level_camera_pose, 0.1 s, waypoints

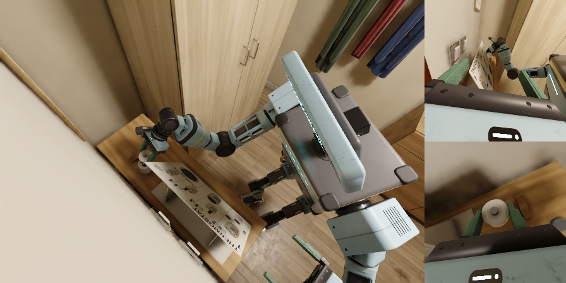R -235 797 367, -52 77 -38, -58 1 81, 53. L 217 584 -5, -69 7 72, 72 -4 69, 110. Base. Camera 921, 5 87 49, 100 -6 0
R441699342448577462442501581053 L554646249431507572572496569110 B500500500

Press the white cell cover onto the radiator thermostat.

R439699340447576463443500582043 B500501501
